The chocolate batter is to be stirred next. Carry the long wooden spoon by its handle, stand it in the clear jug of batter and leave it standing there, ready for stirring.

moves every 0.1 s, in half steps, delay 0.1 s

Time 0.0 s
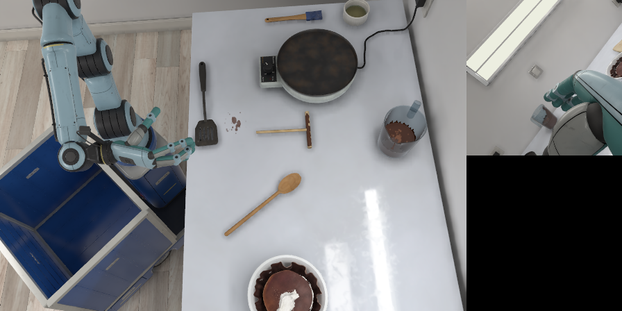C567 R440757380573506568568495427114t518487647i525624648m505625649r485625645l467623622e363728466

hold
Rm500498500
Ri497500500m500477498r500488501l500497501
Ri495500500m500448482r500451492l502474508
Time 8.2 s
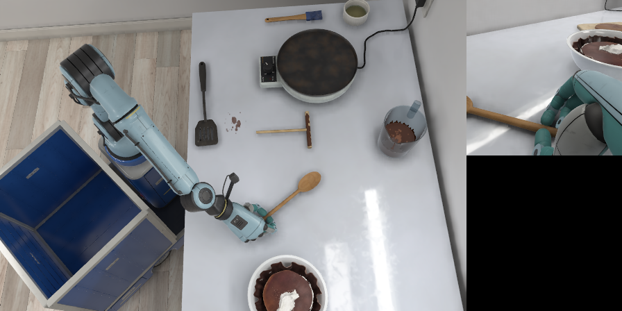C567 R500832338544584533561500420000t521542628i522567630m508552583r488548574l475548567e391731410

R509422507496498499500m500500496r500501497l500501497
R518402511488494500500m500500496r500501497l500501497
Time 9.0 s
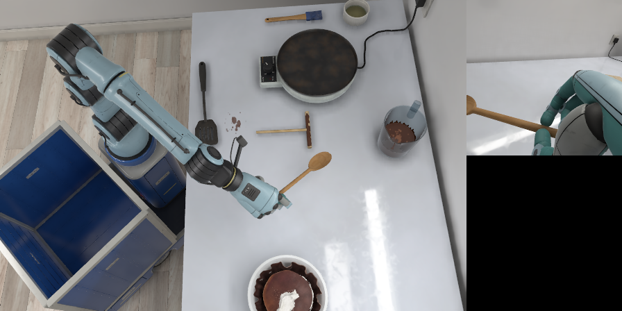C567 R510797345537591515571483432000t521542629i522566630m508553575r488550567l474550561e384725421

R573394551458480504500
R577400553458478504500i501491495
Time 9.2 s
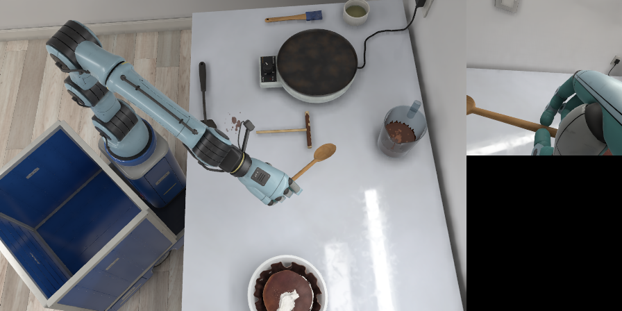C567 R516788348535594506575476439000t521542629i523566630m508553575r488551567l474550561e384724423

R582408556458478504500
R586412557459478506500
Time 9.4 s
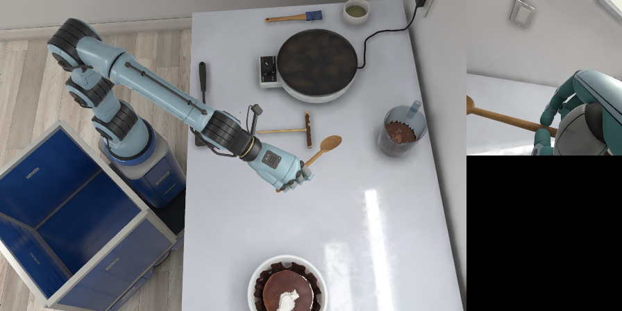C567 R523779353533594496579470447000t521542629i523566630m508554575r488551567l474550561e384724424

R588416561460480504500
R590422561460480504500
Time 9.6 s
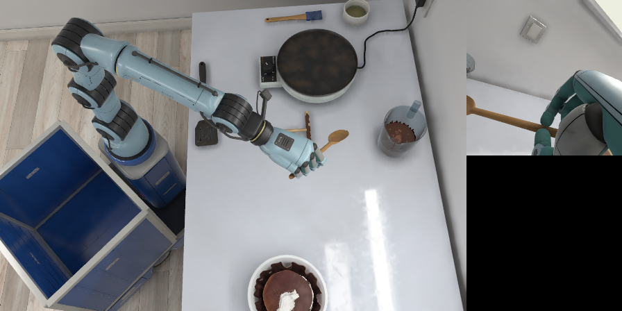C567 R530771357532594486583465457000t521542629i522566630m508554575r488551567l474550561e387724424

R591428563458480504500
R591432563458480504500
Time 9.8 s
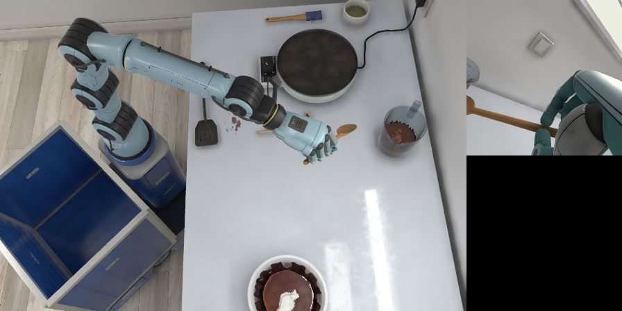C567 R538764362531592476586462466000t521542629i522566630m508554575r488551567l474550561e391724424

R591438565458480504500
R591442563460478504500
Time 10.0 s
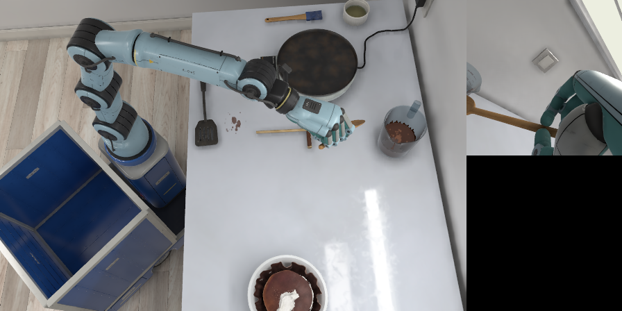C567 R546758368531589466589460477000t521542629i522566630m508554575r488551567l474550561e396725425

R593446562458478504500
R590452561459478506500
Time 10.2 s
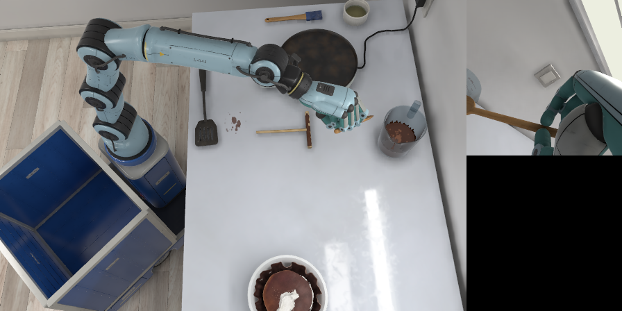C567 R554753373532585457591459488000t521542629i522566630m508554575r488551567l474550561e401726425

R588458561459480506500
R586464559458480504500
